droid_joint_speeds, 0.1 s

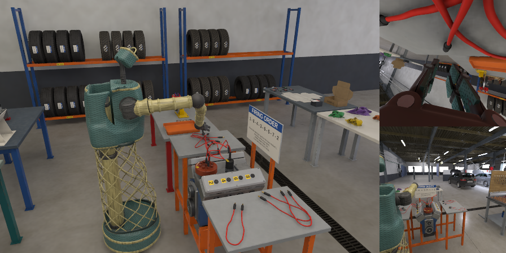R joints 98 11 44 94 -20 28 134, 834 177 76, 59 66 -47, -75 67 0, 28. Torso joints 826. Base. Camera -28 -2282 1128, 25 90 -37, 96 -27 -1

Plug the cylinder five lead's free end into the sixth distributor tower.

[0.15, -0.26, -0.30, -0.24, 0.12, -0.53, 0.19, 0.75, 0.006, 0.000, 0.000, 0.00]
